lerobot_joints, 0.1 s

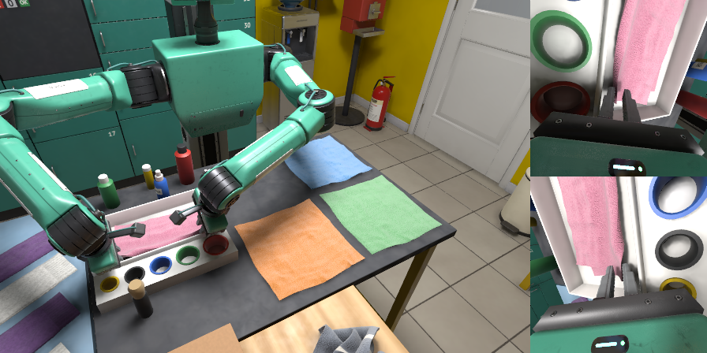R joints 111 60 -126 90 -61 93 -65, 516 -428 38, -43 15 -89, 90 0 -44, 14. L joints 91 -10 -97 60 -59 85 -21, 520 -213 38, -43 -14 -89, -90 1 43, 14. Torso joints 503. Base. Camera 1124 -344 667, -70 37 -61, 46 89 1
{"right_j1.pos": 111.3, "right_j2.pos": 60.3, "right_j3.pos": -125.6, "right_j4.pos": 90.3, "right_j5.pos": -60.9, "right_j6.pos": 93.3, "right_j7.pos": -65.2, "right_grip.pos": 13, "left_j1.pos": 90.8, "left_j2.pos": -10.4, "left_j3.pos": -97.4, "left_j4.pos": 59.8, "left_j5.pos": -58.6, "left_j6.pos": 85.0, "left_j7.pos": -21.3, "left_grip.pos": 13, "t1.pos": 502.6, "forward.pos": 0.0, "left.pos": 0.0, "turn_left.pos": 0.0}

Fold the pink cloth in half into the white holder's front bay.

{"right_j1.pos": 111.8, "right_j2.pos": 60.3, "right_j3.pos": -125.2, "right_j4.pos": 90.2, "right_j5.pos": -60.8, "right_j6.pos": 93.9, "right_j7.pos": -65.1, "right_grip.pos": 13, "left_j1.pos": 91.3, "left_j2.pos": -10.3, "left_j3.pos": -97.1, "left_j4.pos": 59.8, "left_j5.pos": -58.6, "left_j6.pos": 85.3, "left_j7.pos": -21.2, "left_grip.pos": 13, "t1.pos": 502.7, "forward.pos": 0.0, "left.pos": 0.1, "turn_left.pos": 0.0}
